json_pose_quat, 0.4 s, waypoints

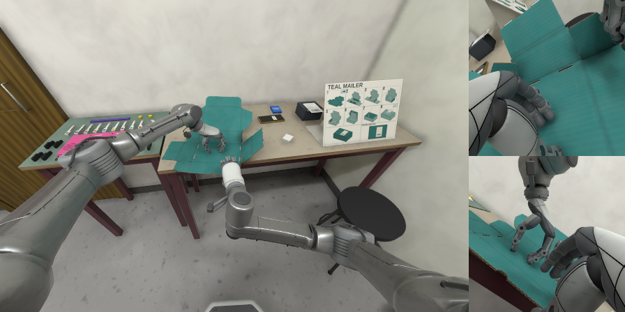R 592 6 897, 62 5 -78, 78 9 62, 50, tips 13 18 133, 25 84 135, 6 85 135, -11 85 131. L 760 64 879, 0 0 -100, -21 98 0, 35, tips 14 -26 134, 25 -77 136, 6 -77 135, -11 -77 131. Base. Camera 137 -4 1423, 73 -3 -69, -5 -100 0
{"right": {"position": [0.592, 0.006, 0.897], "rotation": [0.226, 0.629, 0.704, 0.239], "gripper": 0.050, "thumb": [0.013, 0.018, 0.133], "index": [0.025, 0.084, 0.135], "middle": [0.006, 0.085, 0.135], "ring": [-0.011, 0.085, 0.131]}, "left": {"position": [0.760, 0.064, 0.879], "rotation": [0.001, -0.105, 0.994, -0.002], "gripper": 0.035, "thumb": [0.014, -0.026, 0.134], "index": [0.025, -0.077, 0.136], "middle": [0.006, -0.077, 0.135], "ring": [-0.011, -0.077, 0.131]}, "base": [0.000, 0.000, 0.000]}

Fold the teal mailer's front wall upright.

{"right": {"position": [0.619, 0.037, 0.863], "rotation": [0.249, 0.652, 0.670, 0.255], "gripper": 0.049, "thumb": [0.013, 0.018, 0.134], "index": [0.025, 0.083, 0.135], "middle": [0.006, 0.084, 0.135]}, "left": {"position": [0.759, 0.066, 0.873], "rotation": [0.001, -0.106, 0.994, 0.000], "gripper": 0.033, "thumb": [0.015, -0.028, 0.134], "index": [0.024, -0.075, 0.135], "middle": [0.007, -0.077, 0.136]}, "base": [0.000, 0.000, -0.001]}
